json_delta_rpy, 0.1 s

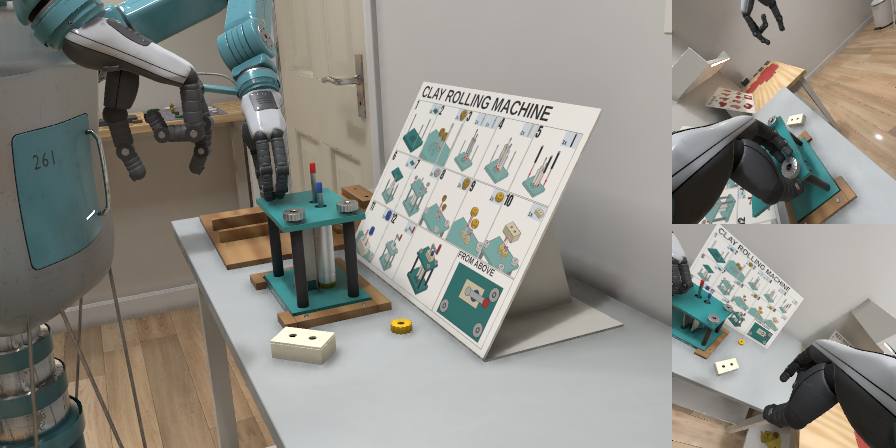R 448 -302 263, 0 0 -100, 97 26 0, 24, tips 15 19 125, 15 74 125, 6 43 74. L 444 38 151, 1 -3 -100, -51 86 -3, 35, tips 16 -22 124, 24 -72 126, 7 -72 125. Base. Camera 730 -923 393, -19 94 -29, 98 17 -8

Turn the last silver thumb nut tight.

{"left": {"position": {"x": -0.2, "y": -0.3, "z": 0.1}, "rotation": {"roll": 0.1, "pitch": 0.1, "yaw": 2.3}}}
